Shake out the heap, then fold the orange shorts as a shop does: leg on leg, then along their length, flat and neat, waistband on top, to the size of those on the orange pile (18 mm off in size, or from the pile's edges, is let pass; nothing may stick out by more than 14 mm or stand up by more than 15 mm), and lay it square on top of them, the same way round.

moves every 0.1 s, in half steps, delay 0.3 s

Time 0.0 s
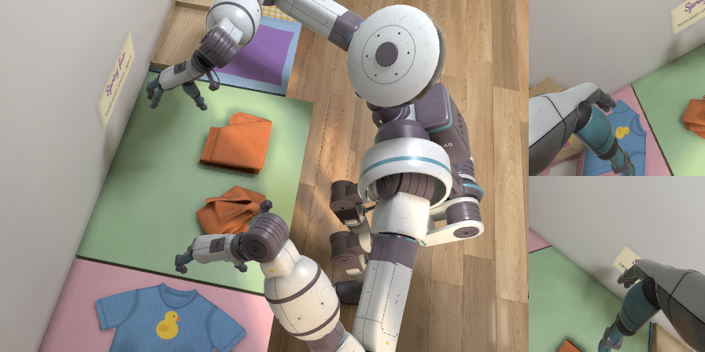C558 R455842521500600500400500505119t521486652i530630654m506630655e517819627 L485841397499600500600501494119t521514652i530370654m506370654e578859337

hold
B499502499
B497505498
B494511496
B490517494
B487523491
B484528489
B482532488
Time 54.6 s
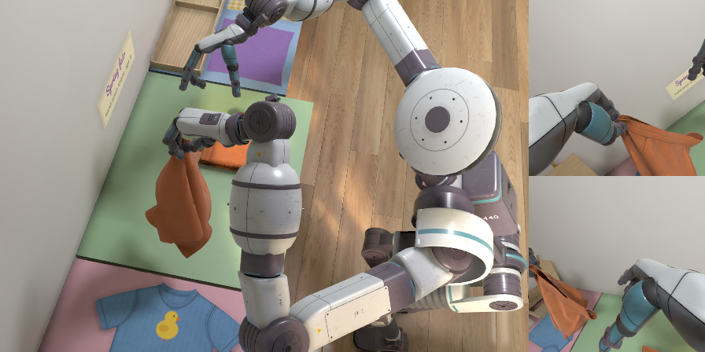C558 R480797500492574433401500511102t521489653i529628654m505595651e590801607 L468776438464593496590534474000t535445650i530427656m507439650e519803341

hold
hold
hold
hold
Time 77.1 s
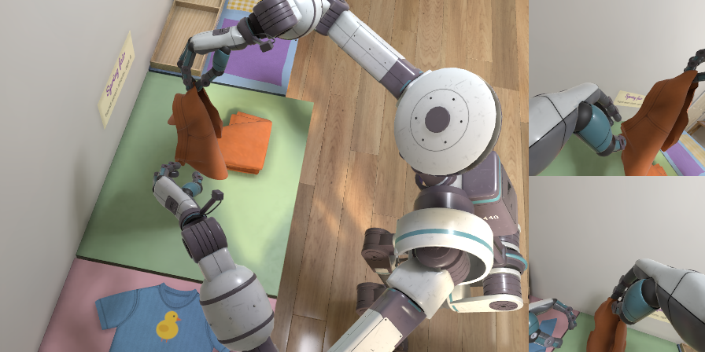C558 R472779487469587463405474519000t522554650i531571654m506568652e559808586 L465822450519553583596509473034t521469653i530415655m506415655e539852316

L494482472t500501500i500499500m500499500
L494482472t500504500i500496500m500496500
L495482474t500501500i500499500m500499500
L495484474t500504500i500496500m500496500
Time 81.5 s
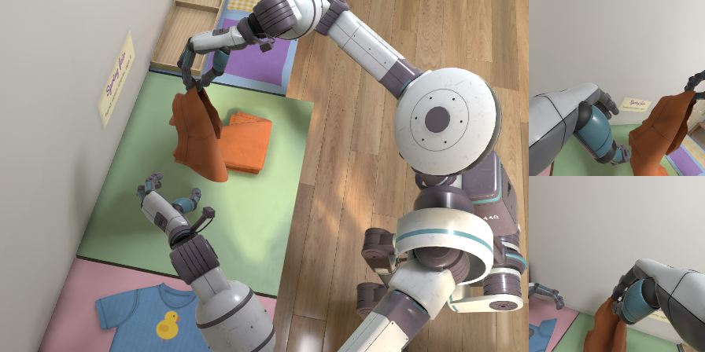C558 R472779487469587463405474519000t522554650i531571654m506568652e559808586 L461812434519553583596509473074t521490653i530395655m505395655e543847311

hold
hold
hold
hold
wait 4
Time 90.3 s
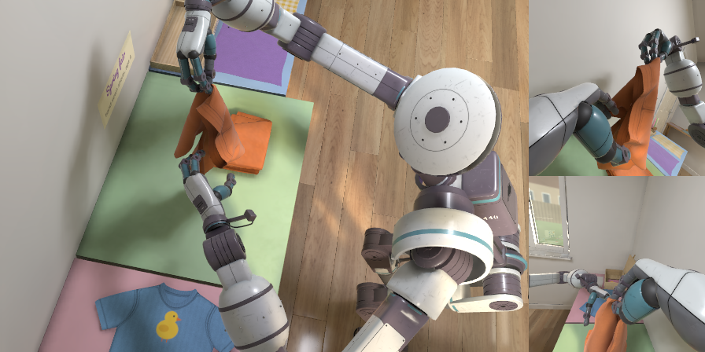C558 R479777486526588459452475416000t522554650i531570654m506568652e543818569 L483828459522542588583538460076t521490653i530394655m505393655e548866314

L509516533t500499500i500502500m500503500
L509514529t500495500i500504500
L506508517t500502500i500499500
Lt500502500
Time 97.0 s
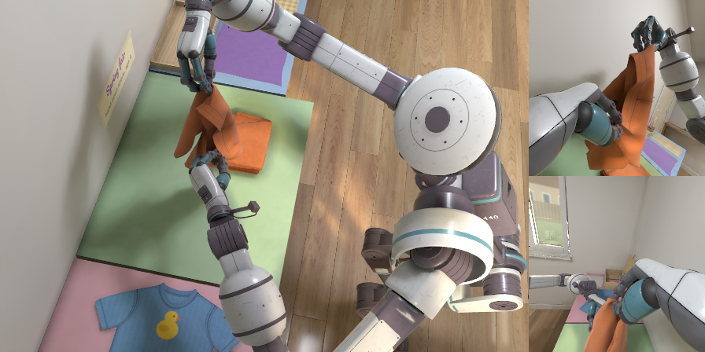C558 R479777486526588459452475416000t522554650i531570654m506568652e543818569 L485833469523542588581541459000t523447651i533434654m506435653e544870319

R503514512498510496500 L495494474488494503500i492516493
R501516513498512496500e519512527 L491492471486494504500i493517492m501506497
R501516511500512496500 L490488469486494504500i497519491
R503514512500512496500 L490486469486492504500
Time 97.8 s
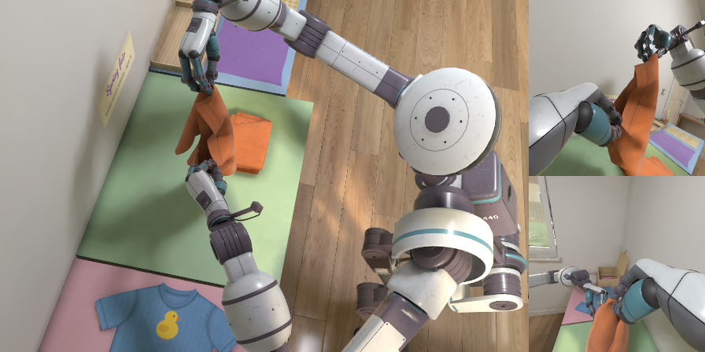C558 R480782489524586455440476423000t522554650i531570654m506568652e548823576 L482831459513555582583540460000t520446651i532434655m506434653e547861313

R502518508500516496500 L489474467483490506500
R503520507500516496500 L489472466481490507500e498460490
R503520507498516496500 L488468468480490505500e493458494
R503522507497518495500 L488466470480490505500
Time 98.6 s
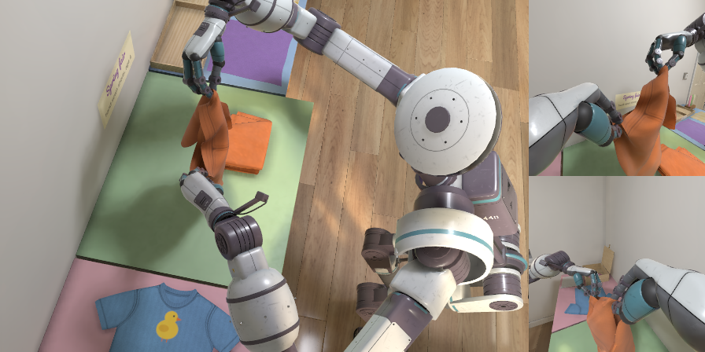C558 R481789493518584449423480439000t522554650i531570654m506568652e557829586 L477821445499574567585536462000t520446651i533435654m506434653e546846308

R503520501496516495500 L490454483480488505500
R503522501493516494500e526512523 L489452485480488505500
R503522497493516494500e522510519 L490452487479490507500
R503522497494516496500 L490452489479490507500
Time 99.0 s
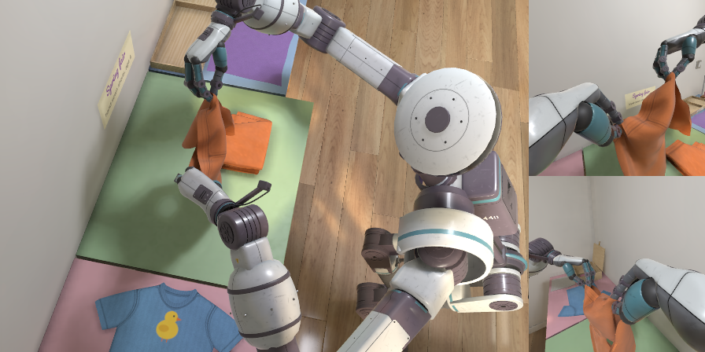C558 R481793493515584447416482448000t522554650i531570654m506568652e561831590 L475815440492582557586534463000t520446651i533435654m506434653e542840310

R502520495494516496500 L491452491479488507500
R501520493493516494500 L493452494480488505500
R503520492493516494500 L493452499480490505500
R502520490494516496500 L494454501480490505500
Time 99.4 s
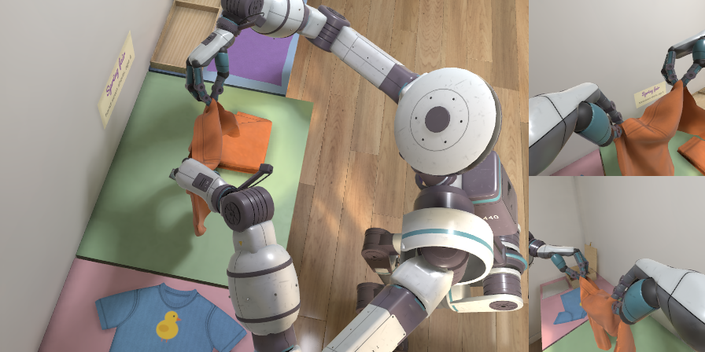C558 R481798493512581442410484459000t522554650i531570654m506568652e565833593 L472806437485588545588533465000t520446651i533435654m506434653e536832315

R504520489494516496500 L495456503481490507500
R503518488494516496500 L495458504481490507500e476450533
R501518488494514496500 L494460505483490506500e479448532
R502518486494514496500 L497460508483492506500e480450533
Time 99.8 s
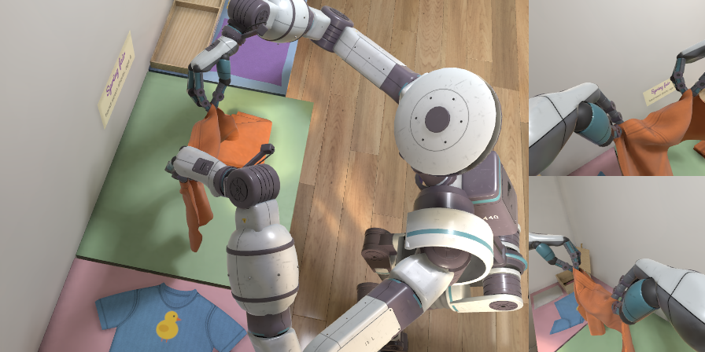C558 R481802491507577437405485472000t522554650i531570654m506568652e569836596 L470795435478593529589531468000t520446651i533435654m506434653e530823322

R500518487496514495500 L497464508485492505500e478458539
R502514486497512497500 L499464512485492505500e478462539
R502516486497512497500 L499472512485492505500e481462535
R501514484495512498500 L497472512485492505500e486458533
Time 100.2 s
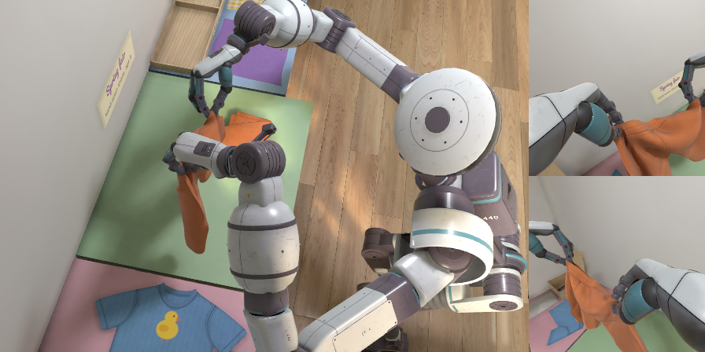C558 R481806488502574433402487482000t522554650i531570654m506568652e571838597 L469787435473595516590531470000t520446651i533435654m506434653e525814329

R500512487496510495500 L499474512486492504500
R500512487497510497500 L501478511488494503500
R500510487497510497500 L501480511490494502500
R501510488497508497500 L501484511491494504500
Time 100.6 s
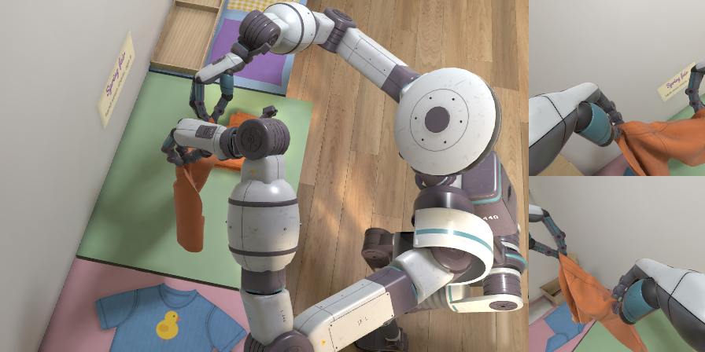C558 R481809485499573431401489490000t522554650i531570654m506569652e572839598 L468782437470595506591531472000t520446651i533435654m506434653e522806336

R501506493 L501488506
L502496504496500502500
L499498498
hold
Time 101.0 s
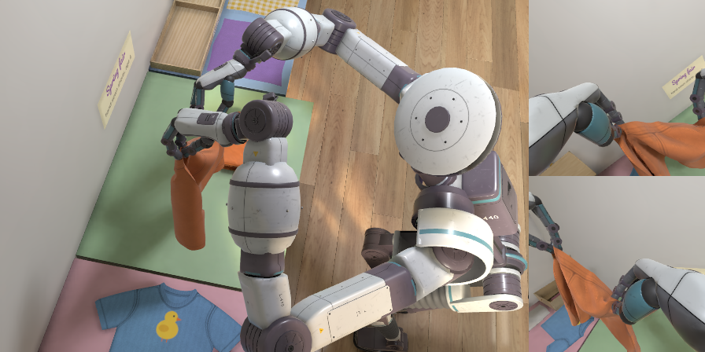C558 R481811482495571429400491498000t522554650i531570654m506569652e572840597 L468777439468595497592531474000t520446651i533435654m506434653e520800341

hold
hold
hold
hold
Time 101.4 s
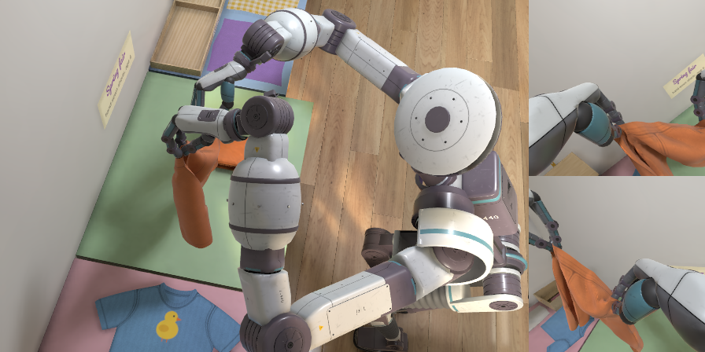C558 R481812482495570429400492499000t522554650i531570654m506569652e572840597 L468776439467594495591531473000t520446651i533435654m506434653e519800342

hold
R500494504501498502500 L500506496505502497500
R501490511503494503500e504490505 L500514491509504496500
R500488513503490503500e504488505 L500520487513506494500
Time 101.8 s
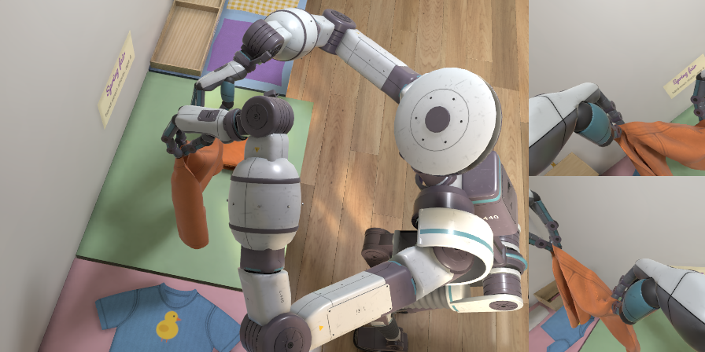C558 R481812482495570429400492499000t522554650i531570654m506569652e572840597 L468776439467594495591531473000t520446651i533435654m506434653e519800342

R500486513503490503500 L501522488515508493500
R498486514503488503500 L500526487516508492500
R499482516506488504500 L501530488517508494500
R499482516506486504500 L503532488519508493500
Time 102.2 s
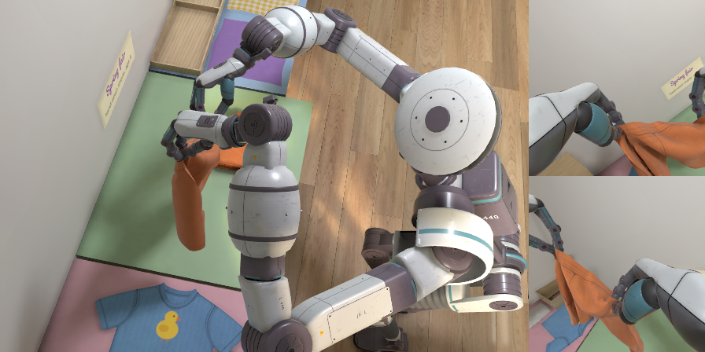C558 R481810484497571430401490495000t522554650i531570654m506569652e572839598 L468779438469595501591530473000t520445651i533435654m506434653e520803339

R499482516506486504500 L503534488518510492500
R499482516506486504500 L504538489520510491500
R498480514506484504500 L503542492522512490500
R498480514506484504500 L506544493522512490500e529550458
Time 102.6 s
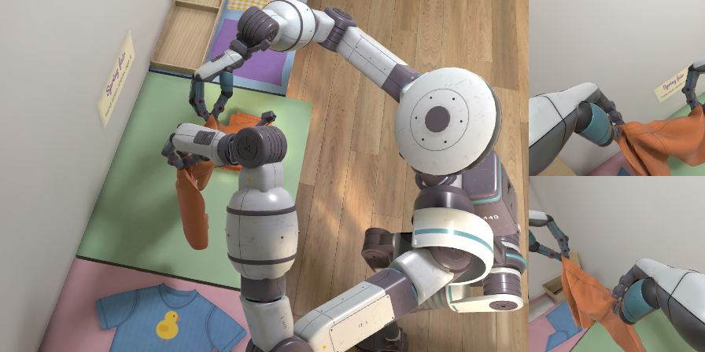C558 R481807486500574432402488487000t522554650i531570654m506569652e572837598 L468784436473595512591530471000t520445651i533435654m506434653e523811332

R497478512506484504500 L506546495524512489500e532548459
R499476512507482506500 L508548498524512491500e534548460
R501476511507482506500 L507550501524512491500
R497478508507482506500 L508552503524512491500
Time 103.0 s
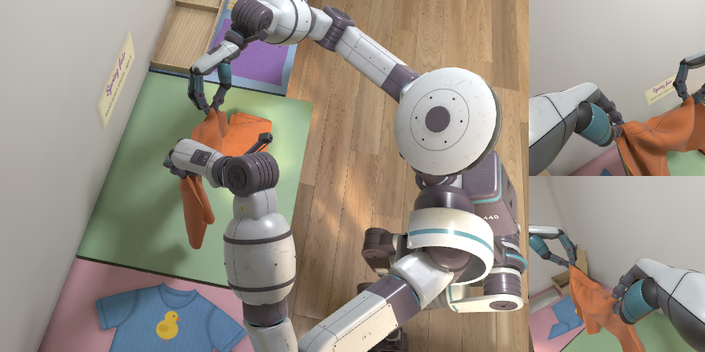C558 R481803490506577436404486475000t522554650i531570654m506568652e570836597 L470793435481594529590528468000t520445651i533435654m506434653e528821324

R497476508507482506500 L510554507525512488500
R498474505507482506500 L510554508525512488500
R499474503507482506500 L511552515525514488500
R497476499506480504500 L512550516525514488500
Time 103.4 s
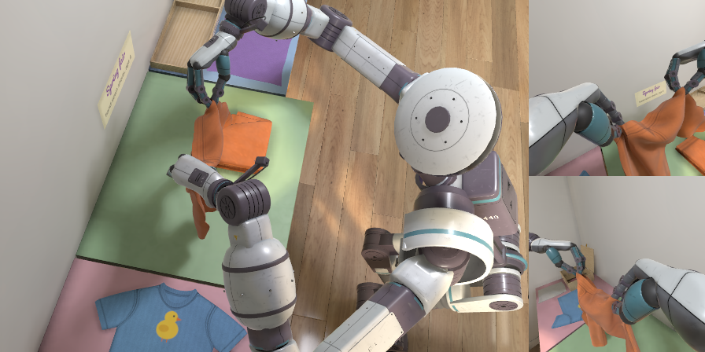C558 R481799492510580441409484462000t522554650i531570654m506568652e566834594 L472802436490589545589528465000t520445651i533435654m506433654e535832317

R496476500504480505500 L511548519526514490500
R495476498503480505500 L510548522526512490500
R497476497501480506500 L512546525525512488500e524542489
R497476495501480506500 L513542529525512488500e519540493
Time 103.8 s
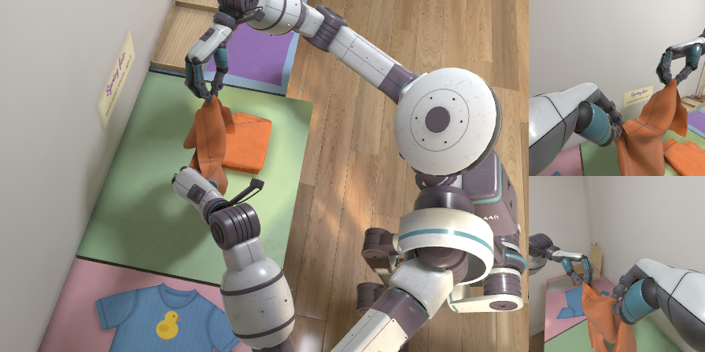C558 R481794493515583446415482450000t522554650i531570654m506568652e562830590 L475812439501580560588527461000t520445651i533435654m506433654e541842312

R497476495501482506500 L512540532525512488500
R498476492500482504500e479480479 L513538534524512491500
R498476492500482504500 L511532534524512491500
R498478490502482504500 L511528534522512490500
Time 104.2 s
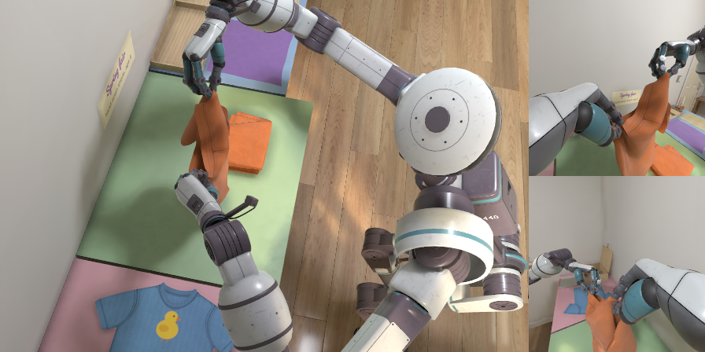C558 R480789493518584450424480438000t522554650i531570654m506568652e557828586 L478821445512568572587528459000t520445651i533435654m506433654e546850310

R498478490503482505500 L512526536522512490500
R497478488501484506500 L510524535521510493500
R497480488500484504500 L510520535521510493500
R497480488500486504500 L510514535518510492500
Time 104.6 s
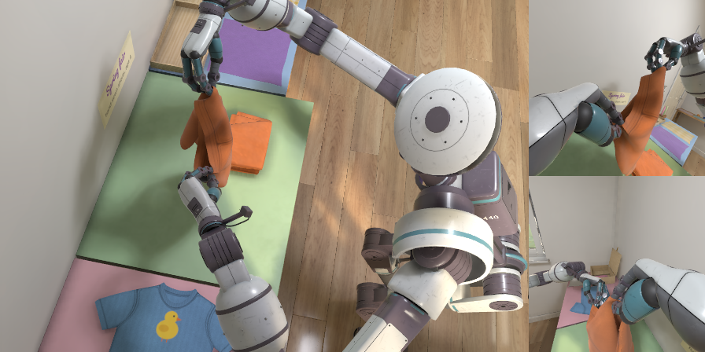C558 R480785491522585453433477429000t522554650i531570654m506568652e552825581 L480827452523554581585529456000t520445651i533435654m506433654e547860312

R499480487502486504500 L510510535518510492500
R499482487502486504500 L508508532516508492500
R499484487502488504500 L508508527516506492500
R497486488499490503500 L507506525515506493500
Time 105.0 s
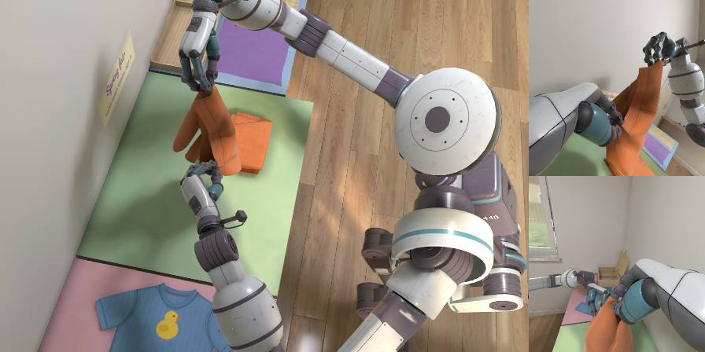C558 R480781489524586455443475422000t522554650i531570654m506568652e548822576 L483831459532541585583530454000t520445651i533435654m506433654e546870318

R498488490499490503500 L506502523514506496500t505478490i496518492
R499492494 Lt504485494i497512494m500505497
L503500505t503500499i499501498m500499499
Lt504510502i501494500m500495500
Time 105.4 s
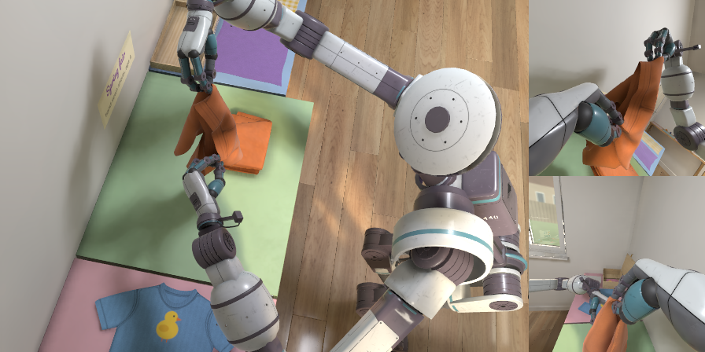C558 R479777487525587458450475417000t522554650i531570654m506569652e545819571 L485832465538530587583531453000t520445651i533435654m506433654e545878324

Lt503512503i499494501m501496501
Lt504511503i499495501m500496501
Lt501506501i500496500
Lt500503500i500497500m500497500
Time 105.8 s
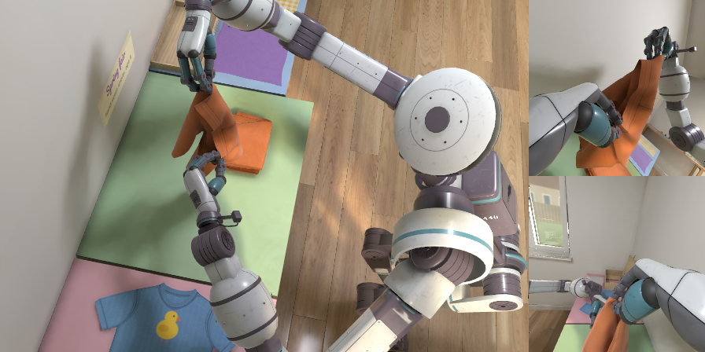C558 R479776486526587459453474416000t522554650i531570654m506569652e544818569 L485832467540527588582532453000t519448651i530432654m506431654e545881326

L500500500
hold
Lt500501500i500499500m500498500
Lt500503500i500497500m500497500
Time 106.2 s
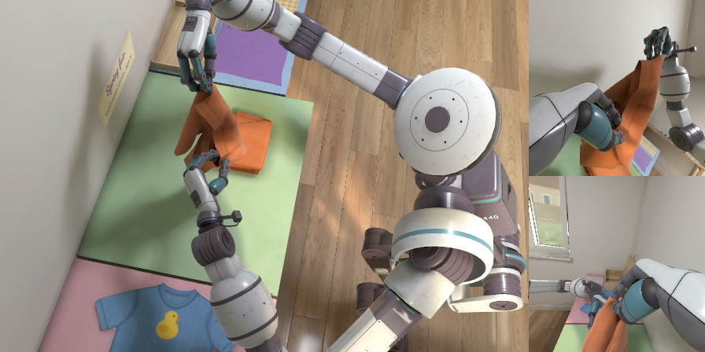C558 R479776486526587459453474416000t522554650i531570654m506569652e544818570 L485832467540527588582532453012t522459653i530426655m506426655e545881326

Li500497500m500497500
hold
hold
L498498496t500503500i500496500m500497500
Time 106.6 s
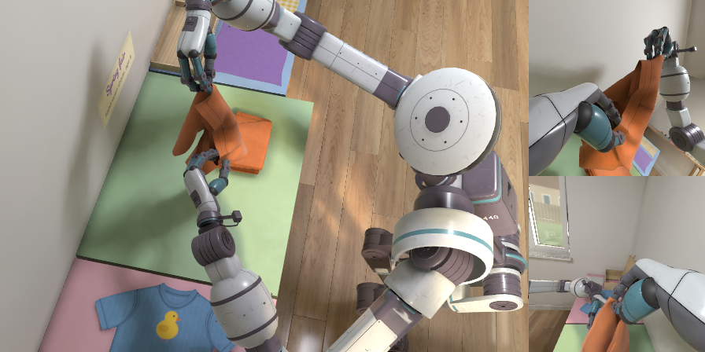C558 R479776486526587459453474416000t522554650i531570654m506569652e544818570 L485832467540527588582532453016t522460653i530424655m506424654e545881326

L497498493t500501500i500498500m500499500
L495498489t500504500i500496500m500496500e501494493
L495498489t500501500i500499500m500499500e501494493
L495496489t500505500i500496500m500496500e502496495
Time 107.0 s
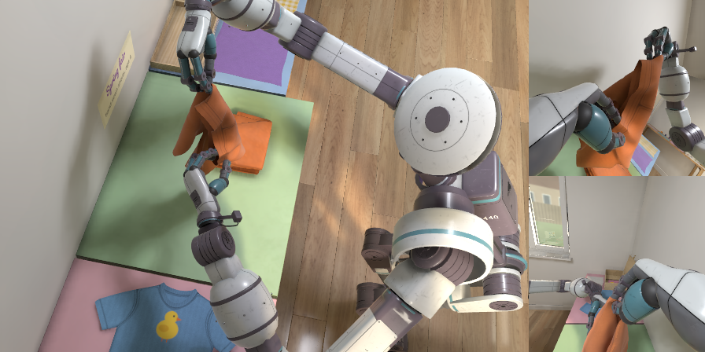C558 R479776486526587459453474416000t522554650i531570654m506569652e544818570 L485832467540527588582532453021t521463653i530421655m506421654e545881326

L495496489t500501500i500499500m500499500e502498499
L495496489t500504500i500496500m500496500
L495496489t500501500i500499500m500499500
L495496489t500504500i500496500m500496500
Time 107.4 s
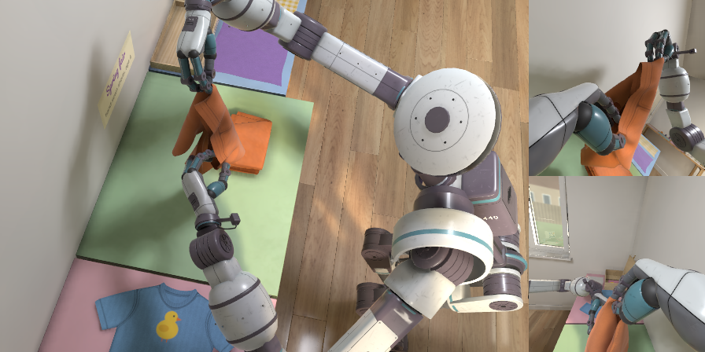C558 R479776486526587459453474416000t522554650i531570654m506569652e544818570 L484831465539527588582532453027t521466653i530418655m506418654e545880325

L495498489t500501500i500499500m500499500
L495498489t500504500i500496500m500496500
L495496489t500501500i500499500m500499500
L495496489t500505500i500496500m500496500
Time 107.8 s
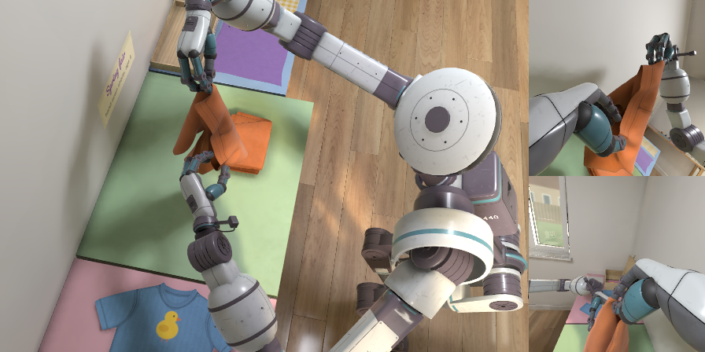C558 R479776486526587459453474416000t522554650i531570654m506569652e544818570 L483830463539527588582532453033t521469653i530415655m506415655e546880324

L495496489t500501500i500499500m500499500
L495498489t501504500i500496500m500496500
L495496489t501501500i500499500m500499500
L498496490t500505500i500496500m500496500
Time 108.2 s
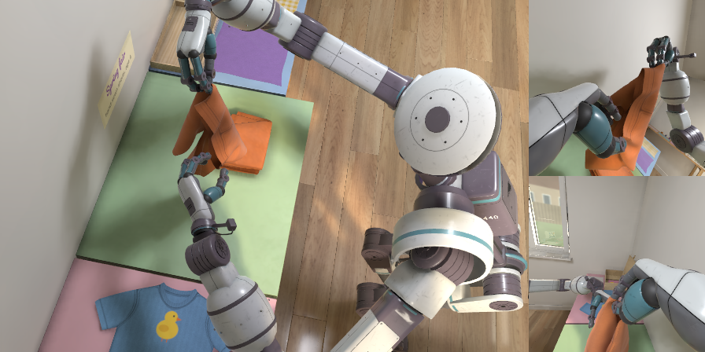C558 R479776486526587458453474416000t522554650i531570654m506569652e544818570 L482830460539527588582532453040t521472653i530412655m506412655e546880324

L498496490t500507500i500494500m500494500
Lt500510500i500491500m500491500
L498500496t500511500i500490500m500489500
Lt500509500i500492500m500491500
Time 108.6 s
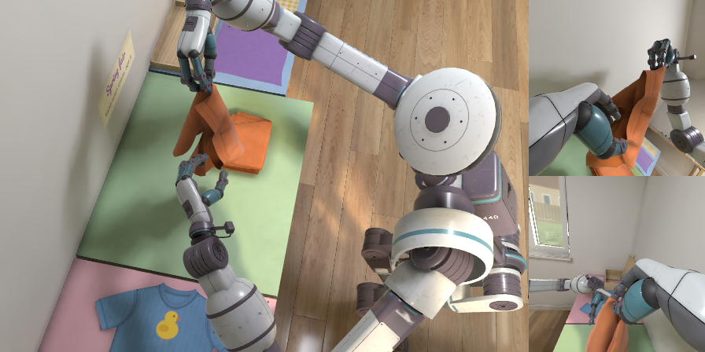C558 R479776486526587458453474416000t522554650i531570654m506569652e544818570 L481829458539527588582532453045t522474653i530409655m506409655e547880323

Lm500495500
hold
hold
hold
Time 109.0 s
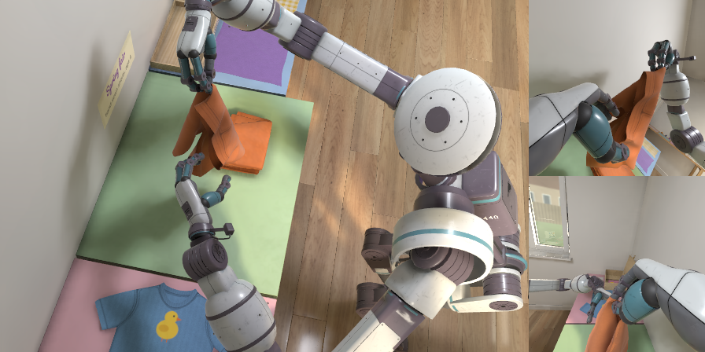C558 R479776486526587459453474416000t522554650i531570654m506569652e544818570 L481829457539527588582532453070t521487653i530397655m506396655e547880323

hold
hold
hold
hold
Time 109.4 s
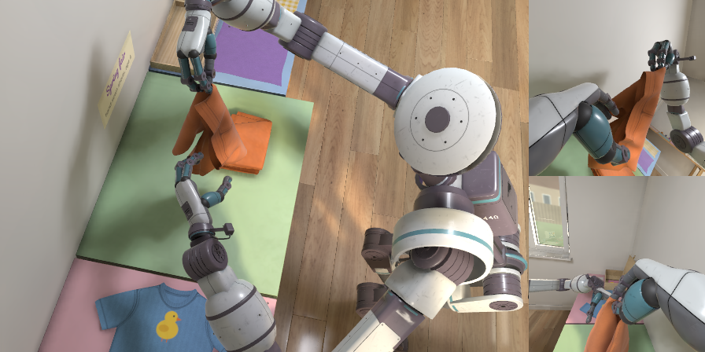C558 R479776486526587459453474416000t522554650i531570654m506569652e544818570 L481829457539527588582532453074t521489653i530395655m506395655e547880323

hold
L499500503500504500500
L500500504497506499500t500499500i500501500m500501500
L500502509497508499500
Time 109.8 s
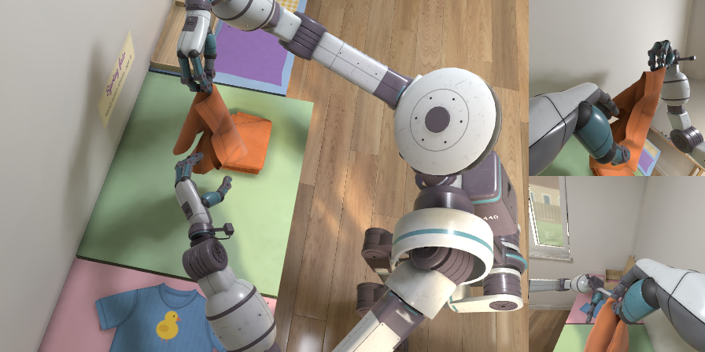C558 R479776486526587459453474416000t522554650i531570654m506569652e544818570 L481829457539527588582532453074t521489653i530395655m506395655e547880323

L502502510496508500500t500498500m500502500
L505504515496510500500t500496500m500501500
L504504518495510498500t500493500i500503500m500502500
L506508522495510498500t500499500i500502500
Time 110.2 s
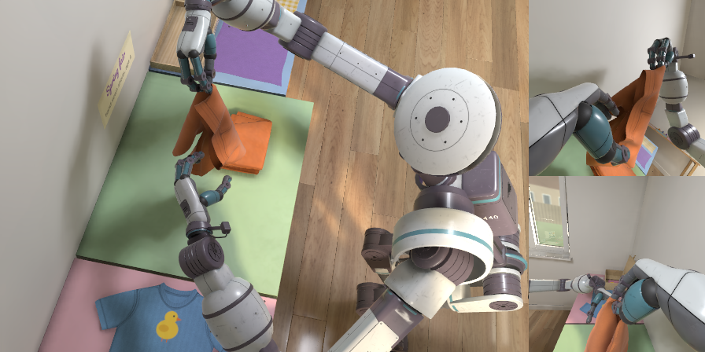C558 R479776486526587459453474416000t522554650i531570654m506569652e544818570 L481829458543528586580531449072t521488653i530396655m506396655e545880325

L507508525496510500500t500497500i500503500m500503500
L508508527496510500500t500501500i500501500m500502500
L508508527496508500500t500499500i500501500
L511510528t500499500i500501500e488498512
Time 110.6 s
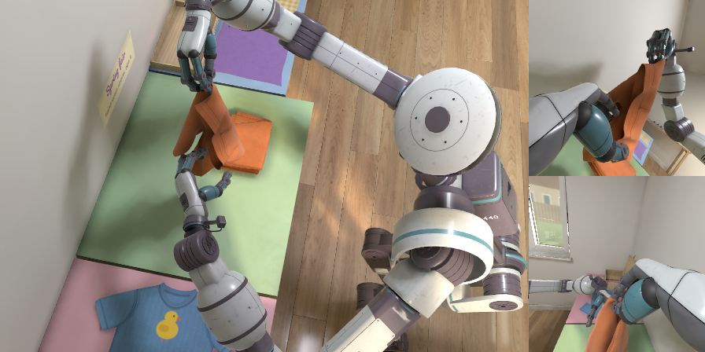C558 R479776486526587459453474416000t522554650i531570654m506569652e544818570 L482831462549531581577529443066t521484653i530398655m506398655e542880329

L514512531500502500500t500494500i500504500m500502500e493500510
L516512530t500499500i500502500
L513510527t500495500i500503500m500503500
L508508516t500502500i500500499m500501500
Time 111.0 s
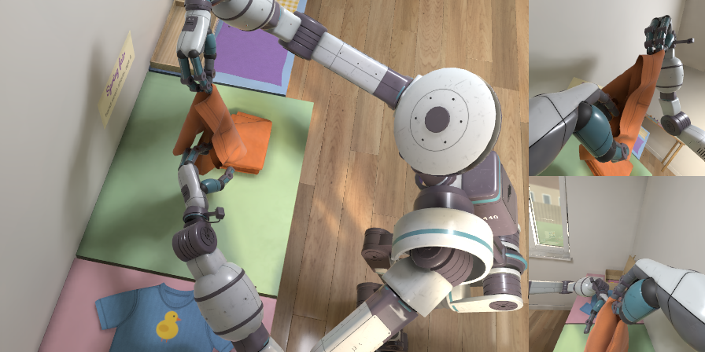C558 R479776486526587459453474416000t522554650i531570654m506569652e544818570 L484833468553532578574527438063t521483653i530400655m506399655e538880333

L503502505
Li500499500
Lt500499500i500501501m500502500
Lt500497500m500501500
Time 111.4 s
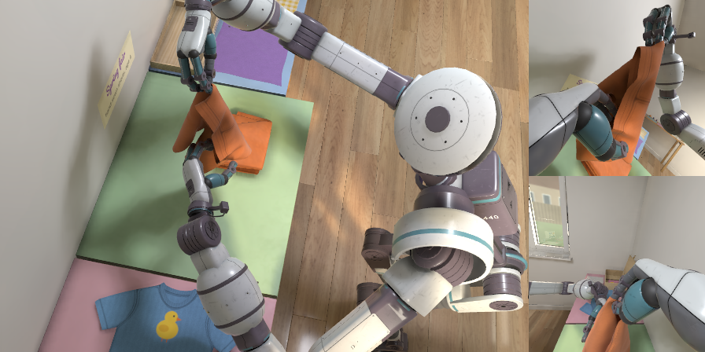C558 R479776486526587459453474416000t522554650i531570654m506569652e544818570 L487835472554532578574527438058t521480653i530403654m506402655e538881335

L501500502t501491499i500506499m500503499
Lt500499500i500501500m500501500
Lt500494499i500505499m500504499
Lt499501500i500501500m500501500
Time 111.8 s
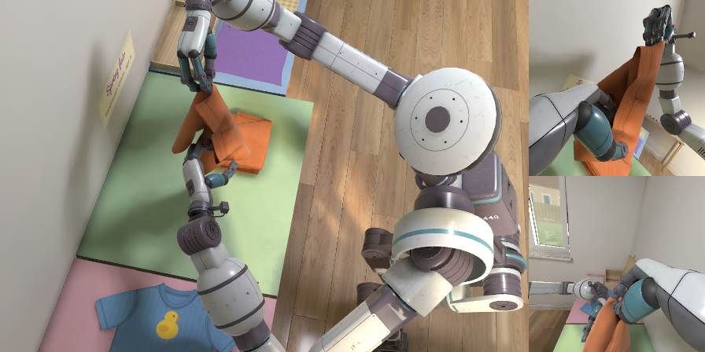C558 R479776486526587459453474416000t522554650i531570654m506569652e544818570 L487834472553532578574527438058t521481653i530403655m506403655e538881335

hold
Lt500494500i500504500m500502500
L501500502t500500501i500500501m500501500
Lt500499500i500502500m500504500
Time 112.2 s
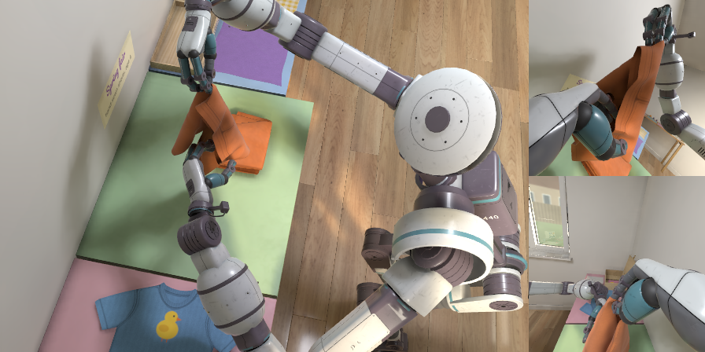C558 R479776486526587459453474416000t522554650i531570654m506569652e544818570 L487835472553532578574527438048t522475653i530407654m506406654e538881335

Lt500497500i500503500m500502500
Lt501489498i500508498m500503499
Lt500499500i500502500m500501500
Lm500500501
